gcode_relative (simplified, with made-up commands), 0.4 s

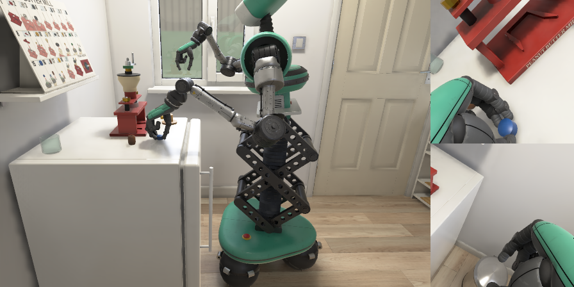R 459 -104 1071, -3 15 -99, 98 20 0, 17, tips 15 24 124, 15 70 125, 7 43 74, -10 41 66, -21 39 60. L 424 390 868, 0 0 -100, -100 -2 0, 15, tips 15 -31 124, 24 -61 125, 6 -60 125, -10 -40 63, -21 -39 57. Base. Camera 56 1368 1219, 15 -93 -35, -99 -16 2

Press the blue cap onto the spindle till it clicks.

T1 G91 G1 X0.0 Y0.0 Z0.0 A0.0 B0.0 C0.0 S16.9
T2 G91 G1 X0.2 Y0.0 Z9.2 A0.0 B0.0 C0.0 S0.4
T2 M100 (thumb) 0.5 -2.2 -0.3
T2 M100 (index) -0.3 0.9 0.0
T2 M100 (middle) 0.3 0.9 -0.1
T2 M100 (ring) 0.1 0.2 -2.4
T2 M100 (little) -0.6 -0.1 -1.3
